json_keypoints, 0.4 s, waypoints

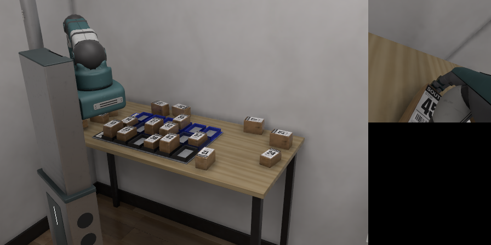R 233 594 53, -4 -2 -100, 34 94 -3, 92, tips 15 -8 124, 21 100 126, 4 98 125. Base. Camera -513 -1248 851, 57 72 -40, 78 -63 -3
{"arm": {"points": [237.5, 596.0, 173.4, 214.0, 541.2, 55.1, 252.3, 646.5, 51.8], "thumb": [14.9, -7.8, 123.8], "index": [20.6, 100.2, 125.9], "middle": [4.1, 98.4, 125.1]}, "base": [0.0, 0.0, 0.000]}

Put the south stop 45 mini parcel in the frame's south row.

{"arm": {"points": [270.6, 543.5, 253.4, 250.9, 494.7, 135.1, 283.5, 586.4, 131.9], "thumb": [15.7, 11.1, 126.0], "index": [20.5, 92.8, 127.5], "middle": [4.1, 90.2, 125.2]}, "base": [0.2, 0.0, 0.000]}
